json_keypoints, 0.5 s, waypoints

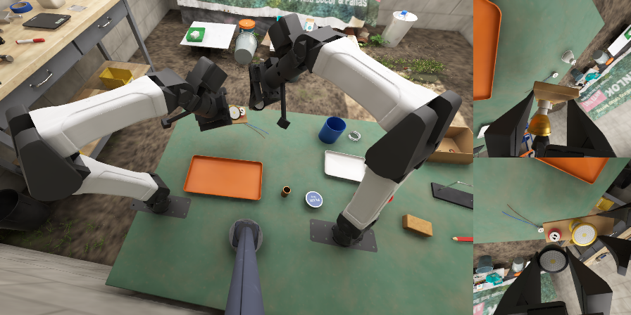R 367 21 1007, 31 52 -80, -55 78 30, 48. L 328 179 970, 59 -16 -79, 79 32 53, 59. Camera -93 11 1430, 51 9 -85, 17 -99 0
{"right": {"points": [329.9, -42.1, 1102.4, 385.3, -5.9, 996.7, 347.8, 47.1, 1017.2]}, "left": {"points": [256.6, 198.5, 1064.2, 359.1, 191.8, 990.6, 296.7, 166.4, 948.7]}}

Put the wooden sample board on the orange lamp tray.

{"right": {"points": [338.0, -23.0, 1084.2, 393.2, 16.6, 980.4, 356.3, 64.9, 998.6]}, "left": {"points": [256.4, 198.8, 1064.0, 357.4, 191.4, 989.5, 298.5, 167.3, 949.8]}}
